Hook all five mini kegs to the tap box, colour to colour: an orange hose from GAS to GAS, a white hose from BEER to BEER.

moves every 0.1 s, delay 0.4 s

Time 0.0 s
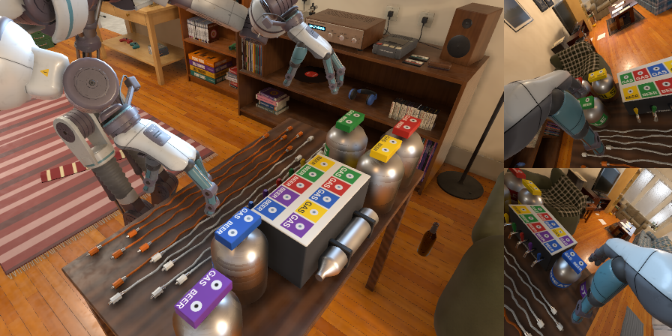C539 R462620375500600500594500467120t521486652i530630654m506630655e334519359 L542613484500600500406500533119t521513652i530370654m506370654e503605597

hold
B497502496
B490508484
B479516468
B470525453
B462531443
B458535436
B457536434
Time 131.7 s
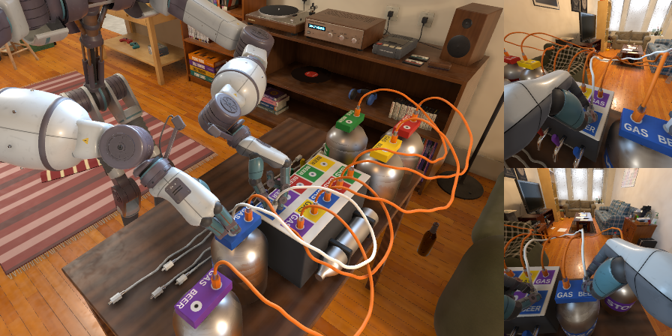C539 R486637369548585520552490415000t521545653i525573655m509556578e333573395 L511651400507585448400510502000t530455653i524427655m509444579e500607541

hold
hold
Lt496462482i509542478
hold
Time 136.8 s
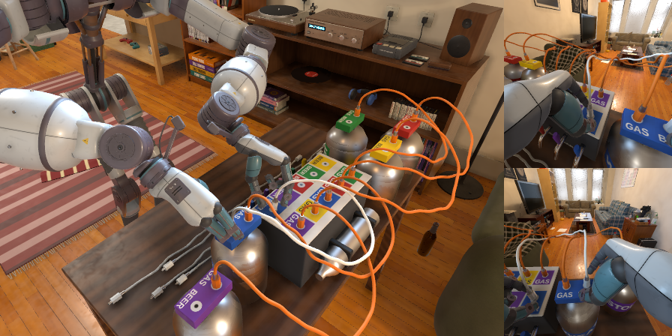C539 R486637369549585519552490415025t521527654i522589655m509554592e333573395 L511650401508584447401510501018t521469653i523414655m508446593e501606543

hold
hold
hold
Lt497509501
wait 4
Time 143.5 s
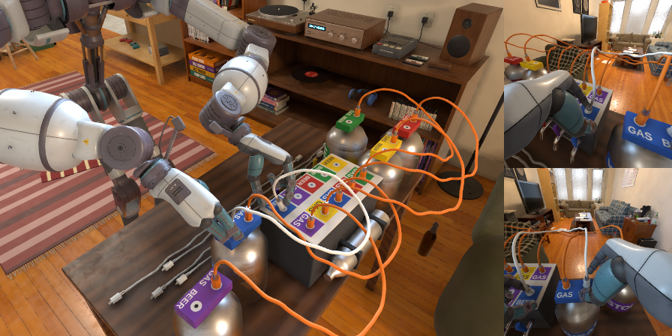C539 R486637369549585520552490415025t521527654i522589655m509554592e333573395 L513649401509584447401511500022t520473654i522415655m508446593e502606543

Lt501497500i500504499
Li500501500
Lt501498499i499499500
Lt501498499
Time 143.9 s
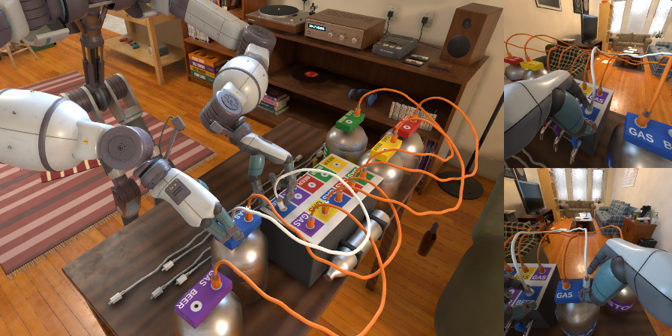C539 R486637369549585520552490415025t521527654i522589655m509554592e333573395 L513649401509584447401511500020t520473654i523419654m508446593e502606543

Lt501502500i499494501
Li498493501
Li498493501
Li499495500
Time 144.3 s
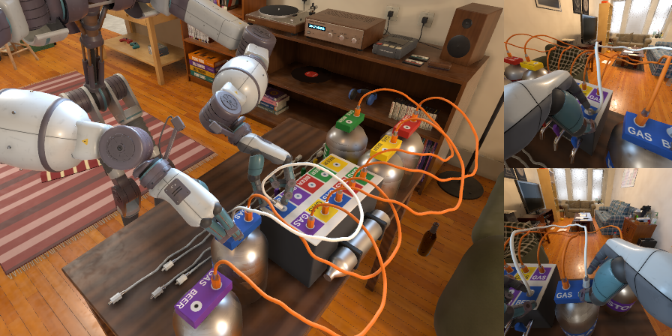C539 R486637369549585519552490415025t521527654i522589655m509554592e333573395 L513649401509584447401511500017t521470653i523419654m508446593e502606543

Lt500501500i499497500
Li500499500
Li500501500
hold
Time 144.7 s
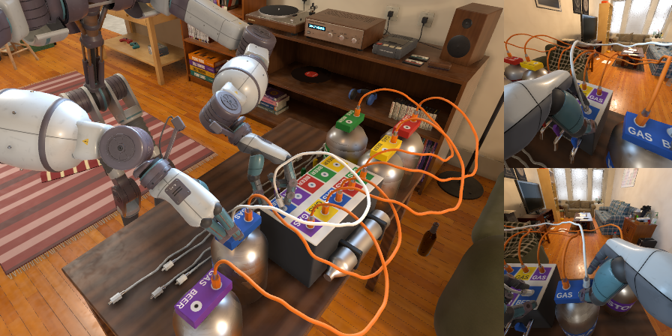C539 R486637369549585520552490415025t521527654i522589655m509554592e333573395 L513649401509584447401511500023t521472654i522412655m508446593e502606543

L497501499
R500500500 L494502499500501500500i500501500
R498497499 L493500501
R495494498 L496497505i500502500
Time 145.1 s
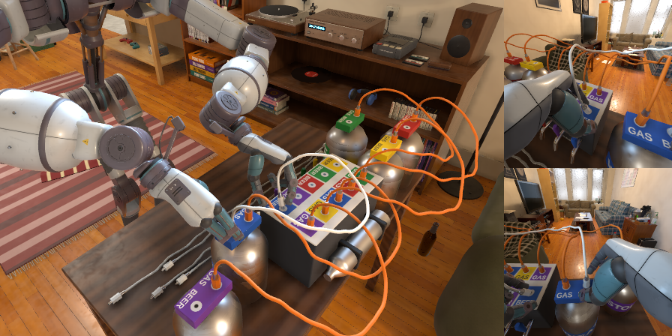C539 R486637369549585520552490415025t521527654i522589655m509554592e333573395 L513649401509584447401511500024t521472653i522410655m508446593e502606543

R491490497 L497492509
R488487495 L498487513i500501500
R486485494 L498485514
R487486495 L498486513501500500500e508492510
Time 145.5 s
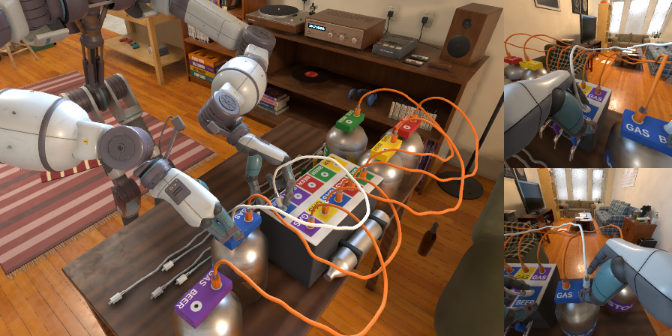C539 R485636369549585520552490415025t521527654i522589655m509554592e332573395 L511649402508584446401511501024t521473653i522411655m508446593e502607544

R489489496 L498489511e507492508
R492492496 L499492509
R496495497 L499495505
R499498499
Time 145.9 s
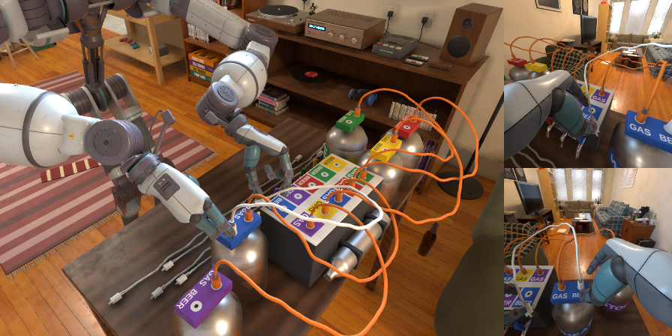C539 R481631367549585519551490415025t521527654i522589655m509554592e326570395 L510644406508584446401511501024t521473653i522411655m508446593e505605548

hold
hold
hold
hold
